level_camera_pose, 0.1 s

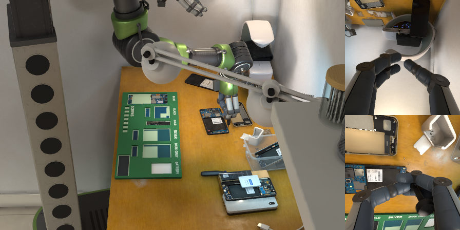R 180 1002 1380, 4 98 -19, 36 -19 -91, 0, tips 0 4 125, 12 -1 128, -12 4 128. L 99 752 1655, 77 64 -8, 8 4 100, 4, tips 0 11 146, 12 -10 147, -12 -10 147. Base. Camera 1054, 0 58 81, 100 0 0
R545750595504598481536481409000t500500500i500500500m500500500 L525688664577564492508504600004t500500500i500500500m500500500 B500500500

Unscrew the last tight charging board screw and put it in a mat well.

R547750595493598483472482406000t500514487i500486490m500489493 L525688664577564492508504600005t500501500
